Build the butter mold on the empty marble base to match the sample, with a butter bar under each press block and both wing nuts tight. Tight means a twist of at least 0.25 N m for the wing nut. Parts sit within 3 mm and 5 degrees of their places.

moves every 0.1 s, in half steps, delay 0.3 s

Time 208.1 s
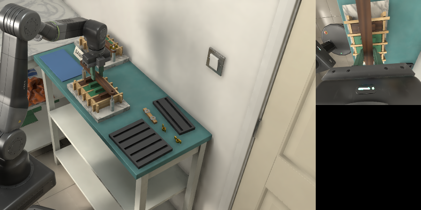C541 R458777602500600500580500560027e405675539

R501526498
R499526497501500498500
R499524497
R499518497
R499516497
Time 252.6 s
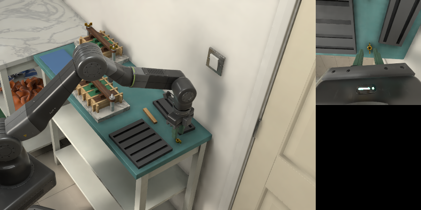C541 R545797540500600500570500572030e461702528

R509520499501512498500
R506522500500510500500
R500520500
R496520498
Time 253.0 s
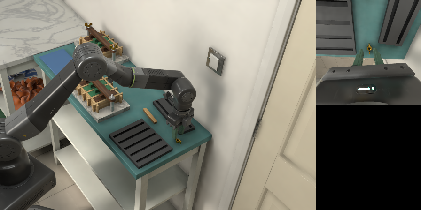C541 R546799540500600500573500568030e462704528

R496520498
R498518499
R497514501
R497508501
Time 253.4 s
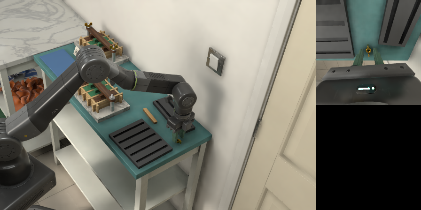C541 R547804540500600500574500567030e463706529

R498502499
hold
R498498499
hold
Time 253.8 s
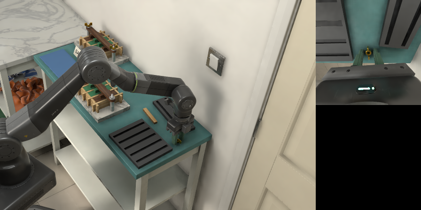C541 R547807540500600500574500567030e464707529

hold
R498498499500500500478
hold
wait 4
R495488502
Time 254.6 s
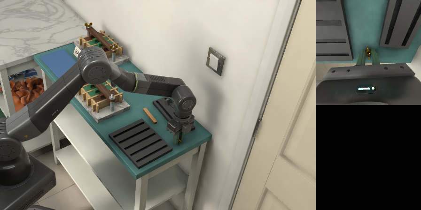C541 R547807540500600500574500567016e464707529

R490470504
R476458512
R454454522
R432454533
R419458540
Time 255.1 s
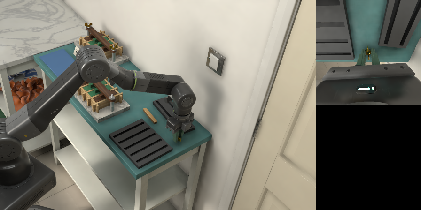C541 R545802541500600500574500567016e461703529

R410462545
R409462547
R408460544
R408462544
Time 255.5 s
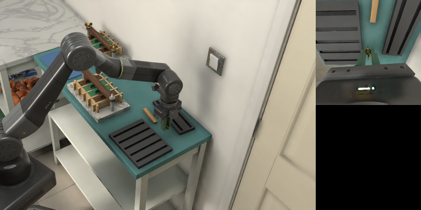C541 R528793550500600500574500567016e448692531

R409462547
R409462547
R409462547
R409462547500502500500
